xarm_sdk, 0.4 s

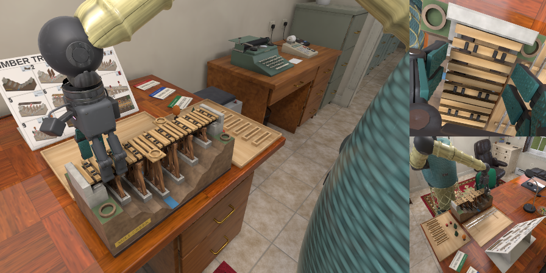R 528 276 189, 1 0 -100, 98 18 1, 81. Base. Camera 111 330 525, 64 -50 -58, -59 -81 4
arm.set_servo_cartesian([528.5, 275.7, 189.0, 179.6, -0.2, 100.1])
arm.set_gripper_position(614)
base.move(0.0, 0.0, 0.0)

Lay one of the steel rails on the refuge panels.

arm.set_servo_cartesian([528.3, 276.5, 191.1, 179.6, -0.1, 100.1])
arm.set_gripper_position(617)
base.move(0.1, 0.0, 0.0)
